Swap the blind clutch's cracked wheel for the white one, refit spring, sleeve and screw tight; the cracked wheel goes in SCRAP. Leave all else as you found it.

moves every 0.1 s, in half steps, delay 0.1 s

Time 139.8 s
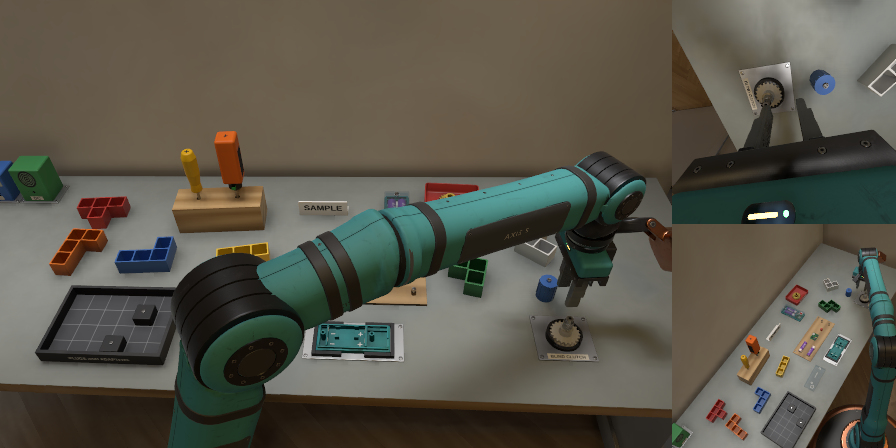C543 R589690408500600500499500600036

R493522569
R493514545
R497506520
hold
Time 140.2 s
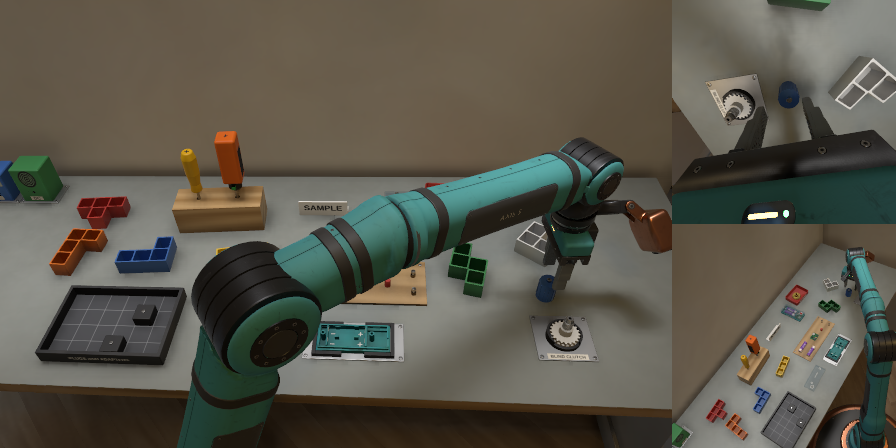C543 R588694422500600499499501600049

hold
hold
R498516498
R498534498
R498552498
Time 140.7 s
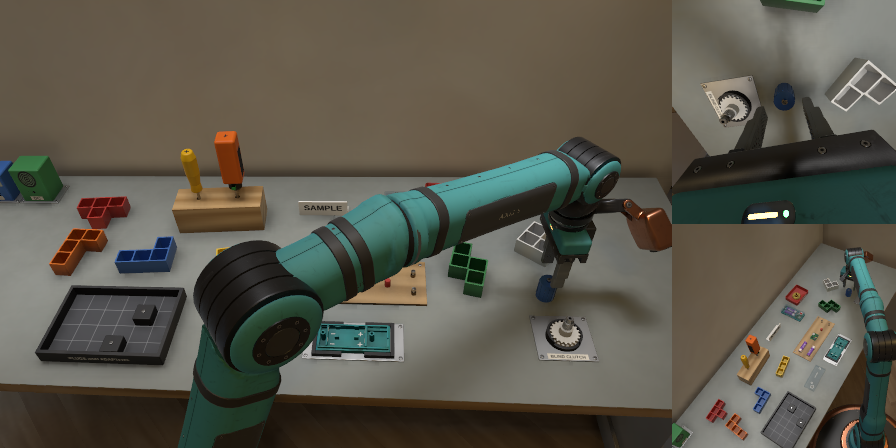C543 R588695423500600500499500600049

R498554498
R498548498
R498536498
R498522498
